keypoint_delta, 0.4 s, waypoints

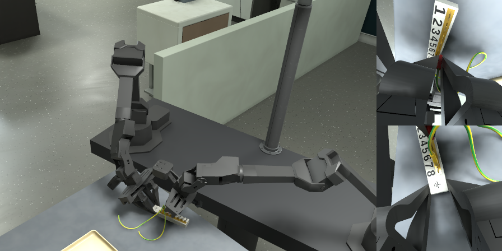R -50 884 837, 53 81 -25, -47 3 -88, 24. L 0 847 801, -38 90 21, -45 2 -89, 4. Camera 1746, 4 56 83, 100 -6 0

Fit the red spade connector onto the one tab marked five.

R500500500495500492504500509 L500503500502499506498499498
